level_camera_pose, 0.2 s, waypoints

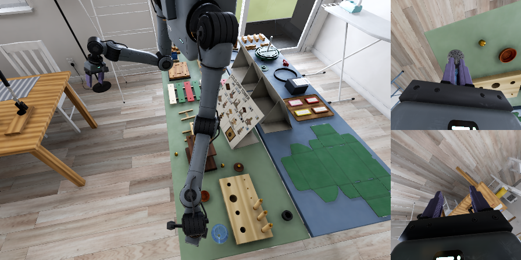R -585 604 841, -39 91 -16, -42 -33 -84, 64. L -27 851 128, 0 100 -1, 28 0 96, 11. Base. Camera 974, -3 78 62, 100 3 0
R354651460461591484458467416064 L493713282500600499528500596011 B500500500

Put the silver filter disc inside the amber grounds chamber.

L493706282500600500528500596000
